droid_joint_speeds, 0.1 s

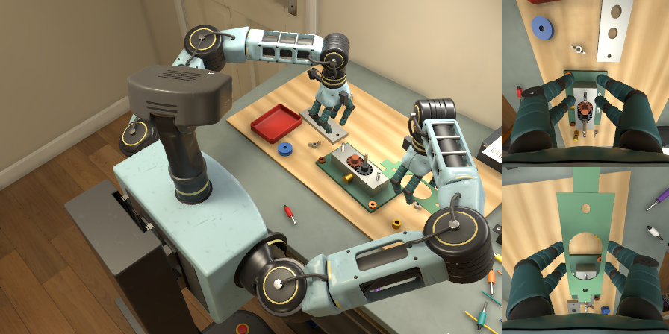R joints 115 39 -110 91 -71 86 53, 509 -177 142, 0 0 -100, -100 9 0, 54, tips 19 -34 131, 19 36 131, -19 35 131, -19 -35 131. L joints 109 26 -105 79 -72 87 46, 534 114 136, 0 0 -100, 100 -8 0, 29, tips 19 23 131, 19 -23 131, -19 -23 131, -19 23 131. Torso joints 660. Base. Camera -168 -531 1033, 37 56 -75, 77 -63 -9

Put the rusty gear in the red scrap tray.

[0.00, 0.00, 0.00, 0.00, 0.00, 0.00, 0.00, 0.54, 0.000, 0.000, 0.000, 0.000, 0.000, 0.000, 0.000, 0.000, 0.000, 0.000, 0.000, 0.000, -0.13, -0.54, 0.05, -0.31, -0.01, -0.06, 0.24, 0.74, 0.000, 0.000, 0.000, 0.000, 0.000, 0.000, 0.000, 0.000, 0.000, 0.000, 0.000, 0.000, 0.000, 0.000, 0.000, 0.00]
